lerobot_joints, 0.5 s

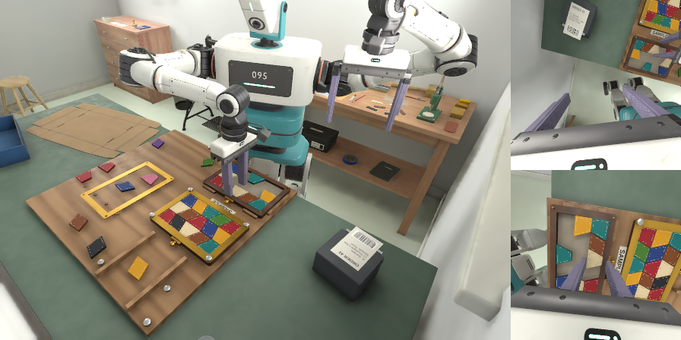R joints 104 11 -97 94 -77 85 14, 416 10 49, 0 0 -100, 92 -38 0, 47. L joints 142 62 -102 109 126 -114 53, 330 300 261, 0 0 -100, 0 -100 0, 128. Torso joints 346. Base. Camera 1022 230 602, -76 -21 -61, -27 96 2
{"right_j1.pos": 103.6, "right_j2.pos": 11.3, "right_j3.pos": -97.0, "right_j4.pos": 93.6, "right_j5.pos": -76.9, "right_j6.pos": 85.2, "right_j7.pos": 13.5, "right_grip.pos": 37, "left_j1.pos": 142.3, "left_j2.pos": 61.7, "left_j3.pos": -101.6, "left_j4.pos": 109.1, "left_j5.pos": 126.1, "left_j6.pos": -113.9, "left_j7.pos": 52.9, "left_grip.pos": 100, "t1.pos": 346.1, "forward.pos": 0.0, "left.pos": 0.0, "turn_left.pos": 0.0}

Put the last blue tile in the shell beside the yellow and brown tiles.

{"right_j1.pos": 103.7, "right_j2.pos": 29.1, "right_j3.pos": -95.3, "right_j4.pos": 100.7, "right_j5.pos": -78.1, "right_j6.pos": 89.4, "right_j7.pos": -15.8, "right_grip.pos": 37, "left_j1.pos": 142.3, "left_j2.pos": 61.7, "left_j3.pos": -101.6, "left_j4.pos": 109.1, "left_j5.pos": 126.1, "left_j6.pos": -113.9, "left_j7.pos": 52.9, "left_grip.pos": 100, "t1.pos": 346.0, "forward.pos": 0.0, "left.pos": 0.0, "turn_left.pos": 0.0}
